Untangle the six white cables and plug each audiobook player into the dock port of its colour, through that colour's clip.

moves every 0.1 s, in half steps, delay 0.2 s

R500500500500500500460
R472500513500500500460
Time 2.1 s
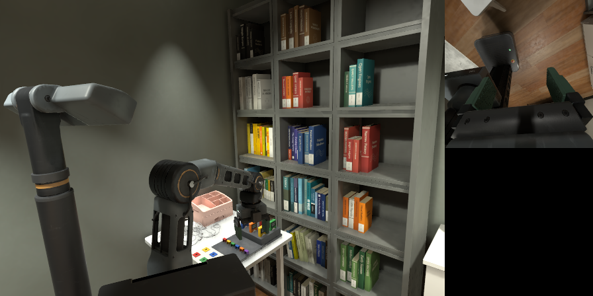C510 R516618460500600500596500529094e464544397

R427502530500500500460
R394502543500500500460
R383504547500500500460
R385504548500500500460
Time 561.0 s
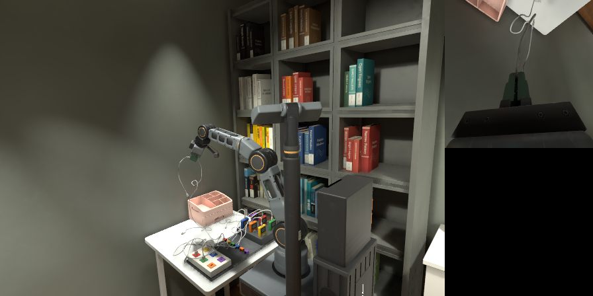C510 R453573584454579540481536408002e536563511

hold
hold
hold
hold
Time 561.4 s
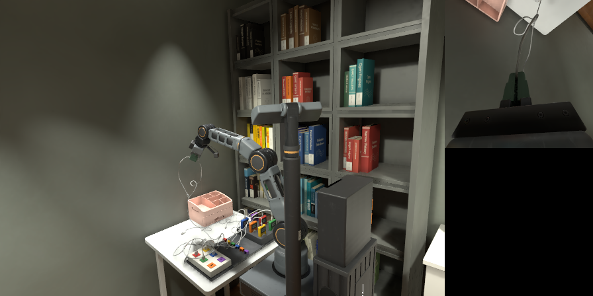C510 R453573584454579540481536408002e536563511

hold
hold
hold
hold
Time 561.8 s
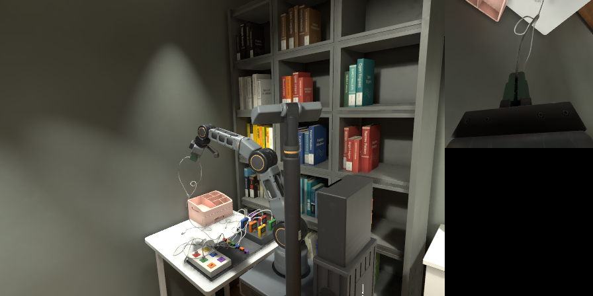C510 R453573584454579540481536408002e536563511

hold
hold
hold
hold
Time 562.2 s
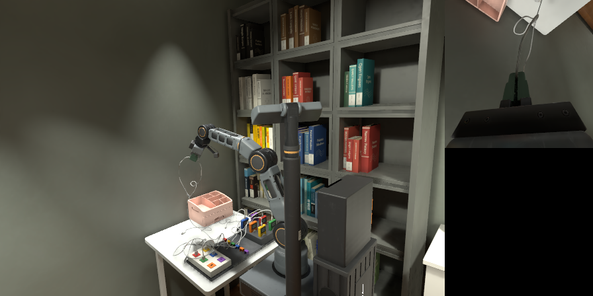C510 R453573584454579540481536408002e536563511

R474494475501494503500
R448488451499490506500
R435492437499488506500
R436502437496488505500
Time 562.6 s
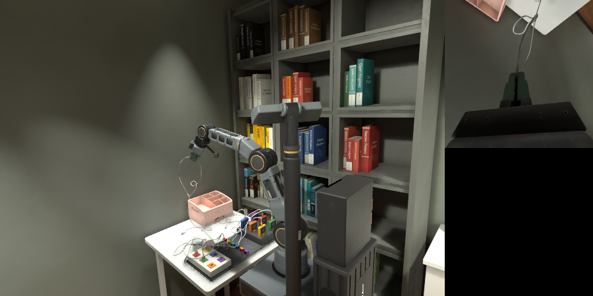C510 R452572582452579540482536408002e536563511

R442516440492490498500
R445530443488492492500
R455548450486494487500
R468560461484496482500
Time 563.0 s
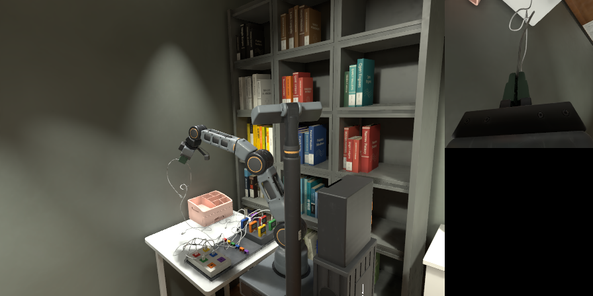C510 R439573569448578533489533406002e531564509

R481574474481500478500
R492584485480504476500
R502588492481506478500
R506588496485508480500
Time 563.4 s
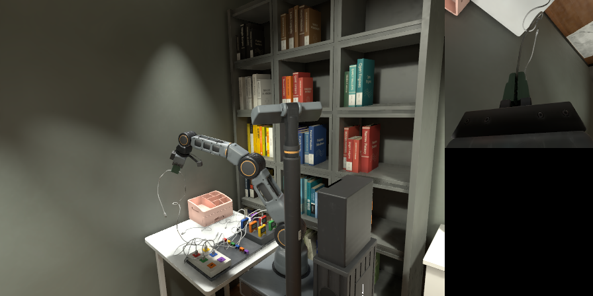C510 R431585560457588523495523403002e523568511

R508590502486510483500
R509588504488510483500
R513588506490510484500
R516584508490510484500
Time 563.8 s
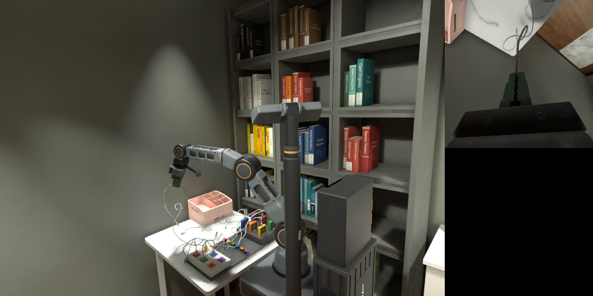C510 R432606560474595514491512401002e519571513

R516576508490510484500
R512562508491508487500
R509538504494504493500
R505520503
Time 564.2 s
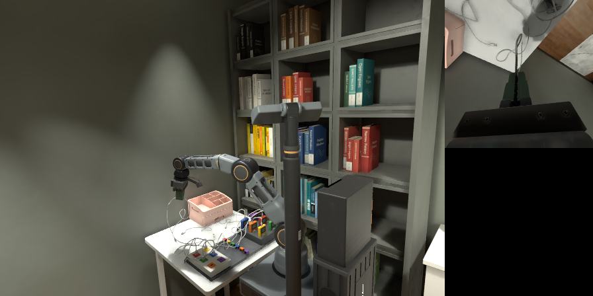C510 R435621561484598509486506401002e517573515

hold
hold
hold
hold
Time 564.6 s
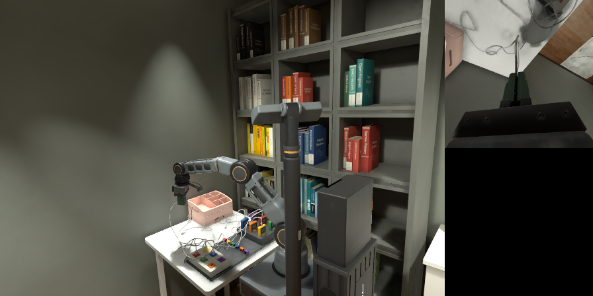C510 R436626562487599506484504401002e516574516

hold
hold
hold
hold
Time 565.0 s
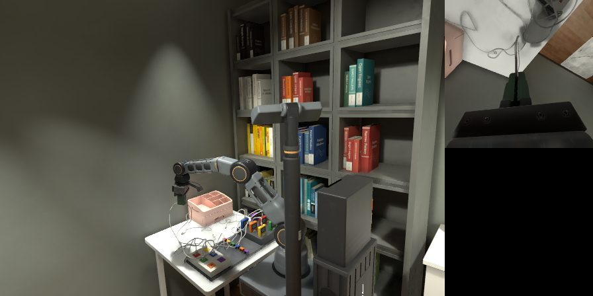C510 R436626562487599506484504401002e516574516

R499504502
R506522505498500495500
R515542511495500491500
R519554516494500489500
